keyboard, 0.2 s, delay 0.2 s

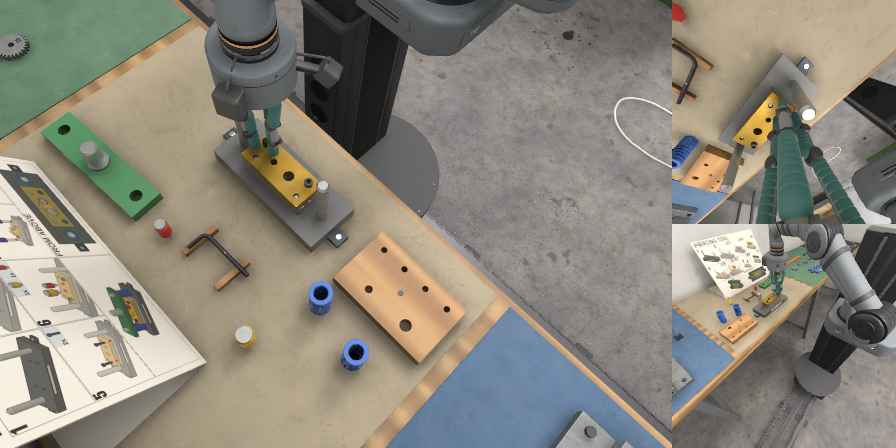R -73 615 391, 0 100 0, -62 0 79, 19. Base. Camera 1564, 4 92 39, 100 -5 0

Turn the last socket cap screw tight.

> q22 x3
